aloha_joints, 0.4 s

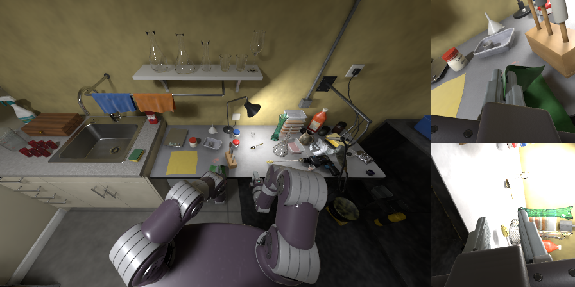R joints 13 50 79 60 -8 -79 -91, 483 -254 915, 94 -7 -34, 34 -3 94, 39. L joints -38 87 30 57 39 -75 -43, 556 -23 889, 98 1 -18, -11 -78 -62, 7. Torso joints 866. Base. Head 0 48. Camera 22 -2 1740, 67 0 -74, 0 -100 0
[-0.657, 1.513, 0.527, 0.997, 0.676, -1.308, -0.749, 0.07, 0.224, 0.871, 1.381, 1.039, -0.144, -1.373, -1.593, 0.41, 0.866, 0.000, 0.000, 0.000, -0.002, 0.838]

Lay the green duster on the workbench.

[-0.657, 1.537, 0.494, 0.972, 0.685, -1.282, -0.848, 0.04, 0.225, 0.871, 1.381, 1.039, -0.144, -1.373, -1.593, 0.41, 0.866, 0.000, 0.000, 0.000, -0.003, 0.838]
